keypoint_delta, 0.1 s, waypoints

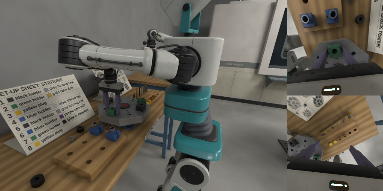R 41 205 1123, -8 100 -2, 90 8 44, 128. L -167 367 734, 0 100 1, -91 0 40, 60. Base. Camera 472, 1 35 94, 100 -2 0

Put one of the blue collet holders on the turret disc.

R500501501500499497499501499 L490470490496500502504500498 B500500500
